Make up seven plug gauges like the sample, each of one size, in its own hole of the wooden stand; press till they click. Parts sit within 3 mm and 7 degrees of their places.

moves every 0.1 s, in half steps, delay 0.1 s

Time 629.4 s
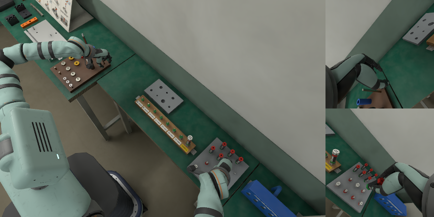C563 R549706288500600501573499569005t514527604i513552605m506538553e505640207 L427722424500600500427500432017t513481604i513440606m505463562e338674390

R516522429
R513522439e527670430
R504530447e508642452
R495540451e491596467
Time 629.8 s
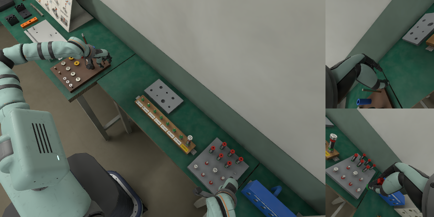C563 R552713273500600502572499569005t514527604i513552605m506538553e509676186 L428722424500600500427500432017t513481604i513440606m505463562e338675390

R476544485
R459544525
R448540549e520460529
R446534557e531486540
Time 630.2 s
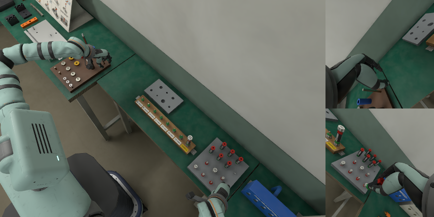C563 R546722275500600501572499569005t514527604i513552605m506538553e509680185 L427722424500600500427500432017t513481604i513440606m505463562e338674390

R445514566500502500500
R445490575
R446474582
R445466584
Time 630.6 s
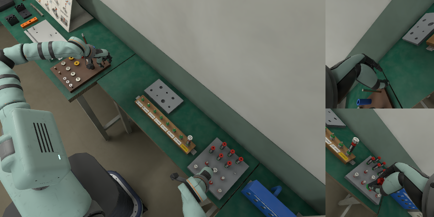C563 R535724290500600500573500568005t514527604i513552605m506538553e518684197 L428722424500600500427500432017t513481604i513440606m505463562e338675390

R444462585502498501500
R445462586
R446468585
R444474585e514506620
